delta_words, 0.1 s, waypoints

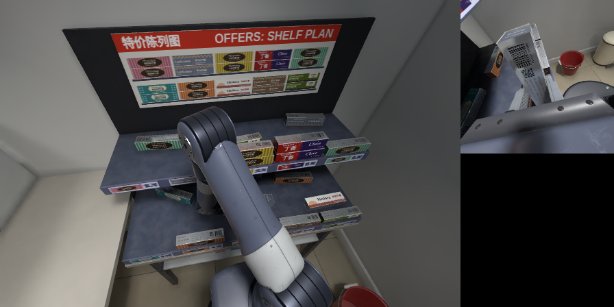R 106 699 358, 83 54 13, 16 -1 -99, 37. Base. Head -10 46. Camera 840, 0 72 70, 100 0 0

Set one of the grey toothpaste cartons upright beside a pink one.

R left 63 up 56 near 2 tipnear 5 cw 1 tipleft 21 close 37 E502500
